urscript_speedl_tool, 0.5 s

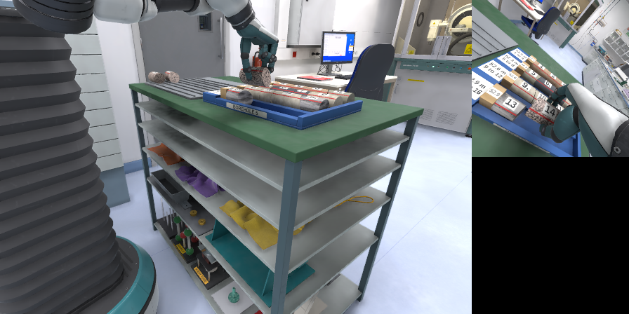R 59 74 719, 7 100 5, 76 -9 64, 42, tips 15 18 124, 23 75 125, 6 76 125, -10 42 56, -22 41 51. Base. Camera 1060, 0 41 91, 100 -1 0

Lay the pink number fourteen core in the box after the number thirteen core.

speedl(in_tool([-0.002, -0.008, 0.082, -0.01, 0.02, 0.00]), a=5)
rq_move(182)
set_thumb([0.000, 0.000, 0.000])
set_index([0.000, 0.000, 0.000])
set_middle([0.000, 0.000, 0.000])
set_ring([0.000, 0.000, 0.000])
set_little([0.000, 0.000, 0.000])
set_base([0.000, 0.000, 0.000])
